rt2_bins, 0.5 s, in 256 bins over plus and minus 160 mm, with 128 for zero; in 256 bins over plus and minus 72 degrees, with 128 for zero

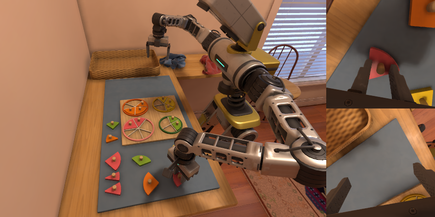R 318 -360 1026, 0 0 -100, -93 37 0, 110. L 371 336 876, 0 0 -100, 40 -92 0, 31. Base. Camera 531 640 1497, -19 -73 -66, -97 22 4

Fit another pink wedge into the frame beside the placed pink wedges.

0 128 128 128 128 128 128 0 128 128 137 128 128 128 255 128 128 128
